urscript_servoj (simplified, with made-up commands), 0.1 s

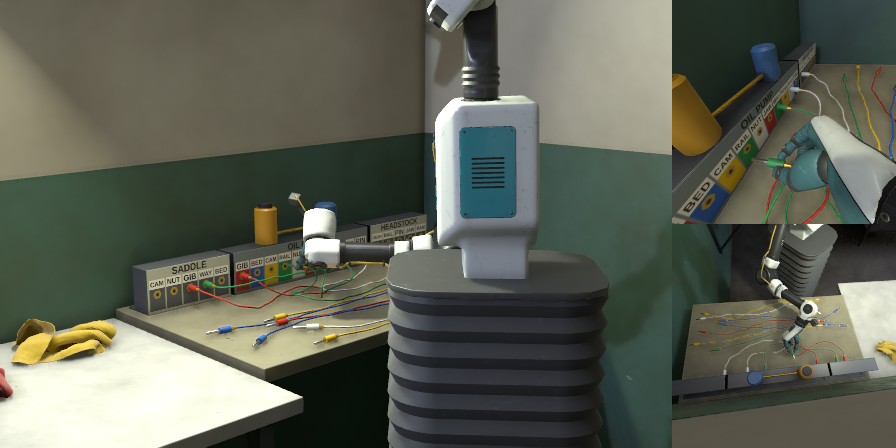R joints -2 37 98 -18 -88 145, 396 -580 887, 58 -39 -72, -57 -82 -1, 1, tips 14 36 125, 15 59 126, 7 44 66, -10 42 59, -22 40 54. Torso joints 359. Base. Camera 90 1647 1442, 10 -98 -20, -100 -10 -1
servoj([-0.0405, 0.6407, 1.7020, -0.3144, -1.5353, 2.5236])
rq_move(253)
set_thumb([0.014, 0.036, 0.125])
set_index([0.015, 0.059, 0.126])
set_middle([0.007, 0.044, 0.066])
set_ring([-0.010, 0.042, 0.059])
set_little([-0.022, 0.040, 0.054])
set_torso([0.359])
set_base([0.000, 0.000, 0.0000])

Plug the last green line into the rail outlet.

servoj([0.0442, 0.6071, 1.5779, -0.3462, -1.5444, 2.5413])
rq_move(255)
set_thumb([0.015, 0.046, 0.122])
set_index([0.017, 0.050, 0.124])
set_middle([0.007, 0.044, 0.067])
set_little([-0.021, 0.040, 0.054])
set_base([0.000, 0.000, 0.0001])
